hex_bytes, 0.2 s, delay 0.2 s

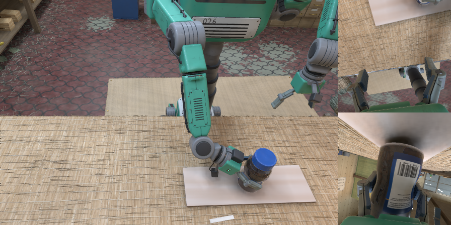R 334 684 370, 90 34 -27, 29 0 96, 75. L 462 558 569, 0 100 0, -100 0 -8, 116. Base. Camera 856, 4 73 68, 100 -6 0

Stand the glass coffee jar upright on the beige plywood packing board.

83C80081580080080070A800800800800800800000800800800
